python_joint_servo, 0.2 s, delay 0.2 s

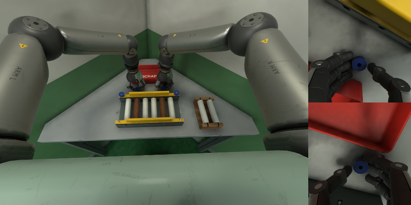R joints 97 9 -124 72 -60 15 -137, 608 -80 31, 1 0 -100, 39 -92 0, 34, tips 0 -24 145, 23 17 145, 0 28 148, -23 17 145. L joints 97 11 -123 73 -60 15 87, 607 94 32, 0 -1 -100, -39 92 0, 33, tips 0 25 145, 23 -20 146, 0 -26 148, -23 -20 146. Torso joints 779. Base. Head -2 59. Camera 126 -2 640, 51 -2 -86, -3 -100 0
right.servo_j([1.687, 0.158, -2.162, 1.257, -1.045, 0.268, -2.399])
right.gripper.move(0.034)
right.move_thumb(0.000, -0.024, 0.145)
right.move_index(0.023, 0.017, 0.145)
right.move_middle(0.000, 0.028, 0.148)
right.move_ring(-0.023, 0.017, 0.145)
left.servo_j([1.688, 0.196, -2.154, 1.277, -1.053, 0.264, 1.514])
left.gripper.move(0.033)
left.move_thumb(0.000, 0.025, 0.145)
left.move_index(0.023, -0.020, 0.146)
left.move_middle(0.000, -0.026, 0.148)
left.move_ring(-0.023, -0.020, 0.146)
torso.move(0.779)
base.move(0.000, 0.000, 0.000)
head.move(-0.034, 1.027)

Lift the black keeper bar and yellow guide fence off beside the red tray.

right.servo_j([1.826, 0.223, -2.084, 1.395, -1.154, 0.309, -2.293])
right.gripper.move(0.036)
right.move_thumb(0.000, -0.028, 0.145)
right.move_index(0.023, 0.025, 0.146)
right.move_middle(0.000, 0.026, 0.147)
right.move_ring(-0.023, 0.025, 0.146)
left.servo_j([1.842, 0.255, -2.111, 1.418, -1.135, 0.326, 1.490])
left.gripper.move(0.036)
left.move_thumb(0.000, 0.028, 0.145)
left.move_index(0.023, -0.025, 0.146)
left.move_middle(0.000, -0.026, 0.147)
left.move_ring(-0.023, -0.026, 0.147)
head.move(-0.036, 1.026)
